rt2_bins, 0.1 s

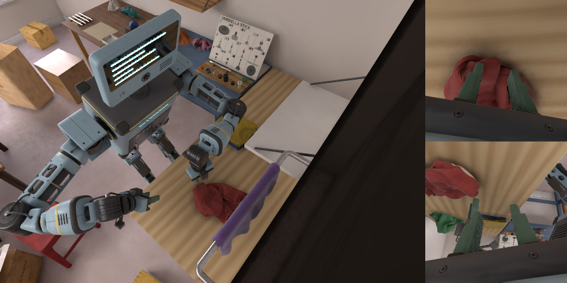R 367 -237 975, -2 63 -77, -93 -29 -22, 40. L 428 -16 855, 1 0 -100, 31 95 1, 36. Base. Camera 813 -345 1854, -39 43 -81, 77 63 -4

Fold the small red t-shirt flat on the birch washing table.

0 128 128 128 128 128 128 162 128 128 127 128 128 128 171 128 128 128
